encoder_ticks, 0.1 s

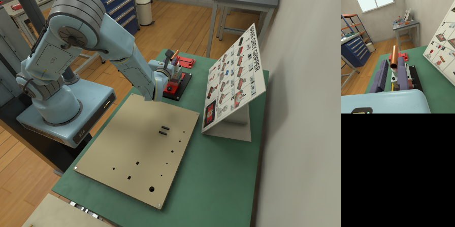R joints 3 44 27 124 81 82 -13, 457 320 142, 2 100 2, 100 -2 -2, 22. Torso joints 522. Base. Camera 712 -303 602, -26 58 -77, 92 38 -2
2084,2552,2357,3464,2966,2979,1895,22,522,0,0,2048

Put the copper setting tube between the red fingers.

2087,2552,2355,3460,2960,2980,1900,22,522,0,0,2048
